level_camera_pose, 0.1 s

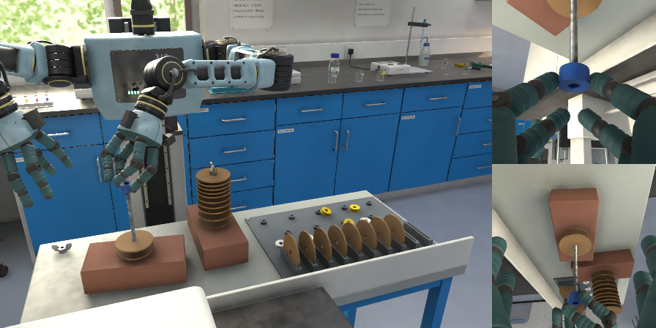R -363 310 653, 37 93 5, -14 0 99, 112, tips 19 -66 131, 19 66 131, -19 66 131, -19 -66 131. L -234 317 665, -34 79 -51, 83 0 -56, 23, tips 18 19 131, 19 -19 131, -19 -11 129, -19 12 129. Base. Camera 534, 0 39 92, 100 0 0
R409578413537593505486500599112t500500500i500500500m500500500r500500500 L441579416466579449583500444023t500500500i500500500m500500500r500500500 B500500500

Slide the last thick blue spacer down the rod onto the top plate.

L442581416466579449583500444007t500496499i500507498r500500501
